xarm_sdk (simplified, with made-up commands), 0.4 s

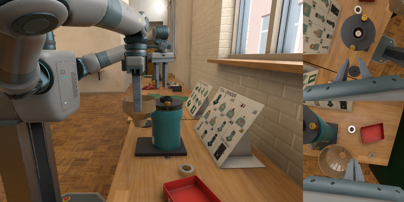R 457 -237 282, 0 -1 -100, 0 -100 1, 4. L 550 119 298, 0 0 -100, -87 -50 0, 35. Base. Camera 508 -823 449, -1 97 -24, 100 0 -2
right.set_servo_cartesian([457.3, -236.6, 281.6, 179.6, 0.0, 0.0])
right.set_gripper_position(26)
left.set_servo_cartesian([549.7, 118.7, 297.7, 179.9, 0.2, -59.9])
left.set_gripper_position(235)
base.move(0.0, 0.0, 0.0)

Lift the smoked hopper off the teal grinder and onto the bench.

right.set_servo_cartesian([450.2, -247.4, 164.2, 179.8, 0.0, 0.1])
right.set_gripper_position(0)
left.set_servo_cartesian([570.1, 72.9, 281.9, 180.3, -0.2, -64.9])
base.move(-0.1, -0.1, 0.0)
